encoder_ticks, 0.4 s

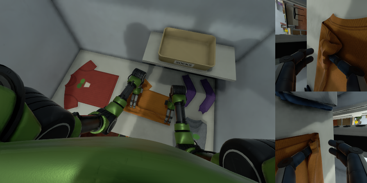R joints -9 -6 95 2 -102 -165, 280 -160 41, -80 7 -59, -59 7 80, 37, tips 0 -28 145, 12 26 146, -12 27 146. L joints -20 7 81 4 -101 -165, 340 88 43, -81 7 -59, 59 -5 -81, 38, tips 0 29 145, 12 -27 146, -12 -27 147. Torso joints 689. Base. Camera 90 11 891, 39 7 -92, 19 -98 0
1949,1980,3129,2074,883,168,37,0,-28,145,12,26,146,-12,27,146,1821,2126,2967,2089,897,175,38,0,29,145,12,-27,146,-12,-27,147,689,0,0,2048

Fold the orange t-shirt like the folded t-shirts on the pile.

1949,1977,3137,2074,877,168,37,0,-28,145,12,28,146,-12,26,146,1821,2123,2977,2090,890,176,37,0,28,145,12,-26,146,-12,-27,147,689,0,0,2048
